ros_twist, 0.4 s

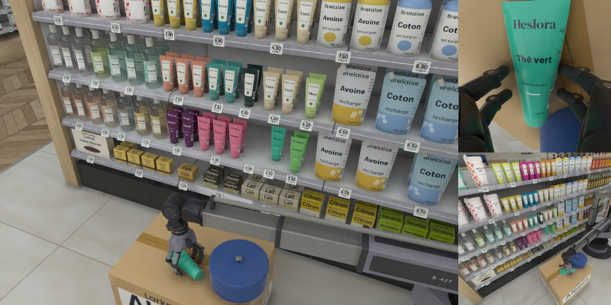R 744 -538 318, -5 14 -99, -94 -35 0, 62, tips 18 -39 146, 18 38 146, -18 39 146, -18 -40 146. Camera 916 318 1353, -30 -78 -55, -93 36 0

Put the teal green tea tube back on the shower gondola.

twist: {linear: {x: -0.024, y: 0.057, z: 0.000}, angular: {x: 0.00, y: 0.00, z: -0.02}}
gripper: {position: 0.062}
thumb: {thumb_x: 0.000, thumb_y: -0.005, thumb_z: 0.001}
index: {index_x: 0.000, index_y: 0.015, index_z: 0.001}
middle: {middle_x: 0.000, middle_y: 0.012, middle_z: 0.001}
ring: {ring_x: 0.000, ring_y: -0.010, ring_z: 0.001}
